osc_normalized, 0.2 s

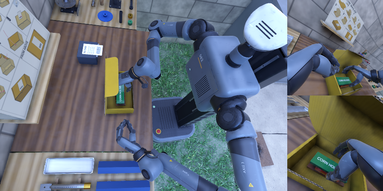R 485 -59 834, 6 14 -99, 100 -7 5, 63, tips 17 7 124, 27 86 125, 6 86 125, -16 86 121. L 481 149 931, -12 -97 -23, -99 13 -5, 0, tips 16 -41 123, 24 -52 125, 6 -50 125, -13 -52 121. Base. Camera 537 296 1636, -20 -35 -91, -98 15 16

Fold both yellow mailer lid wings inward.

[-0.035, -0.032, 0.122, 0.000, 0.033, 0.001, -0.31, 0.000, 0.000, 0.000, 0.000, 0.000, 0.000, 0.000, 0.000, 0.000, 0.000, 0.000, 0.000, 0.000, 0.000, 0.000, 0.000, 0.000, 0.000, 1.00, 0.000, 0.000, 0.000, 0.000, 0.000, 0.000, 0.000, 0.000, 0.000, 0.000, 0.000, 0.000, 0.000, 0.000, 0.000]
